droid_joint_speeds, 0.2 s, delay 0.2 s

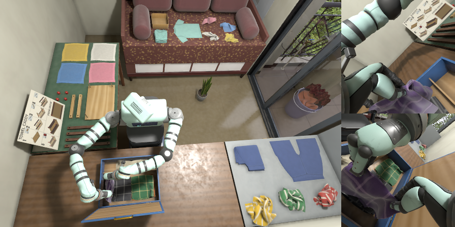R joints 95 68 -69 74 149 -97 -30, 591 -266 208, 0 -17 -99, 8 98 -17, 1, tips 11 28 105, 14 41 105, 3 41 105. L joints 106 7 -64 62 112 -60 2, 484 -266 208, 0 -18 -98, -6 98 -18, 0, tips 11 -27 105, 17 -39 104, 4 -40 105. Torso joints 165. Base. Camera 707 11 1580, -44 13 -89, 10 99 9

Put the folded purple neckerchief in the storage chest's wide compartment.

[0.00, -0.03, 0.01, 0.01, -0.01, 0.03, 0.03, 1.00, 0.000, 0.000, 0.000, 0.000, 0.000, 0.000, 0.000, 0.000, 0.000, -0.01, 0.09, -0.01, 0.12, 0.00, -0.03, 0.06, 1.00, 0.000, 0.000, 0.000, 0.000, 0.000, 0.000, 0.000, 0.000, 0.000, 0.000, 0.000, 0.000, 0.00]
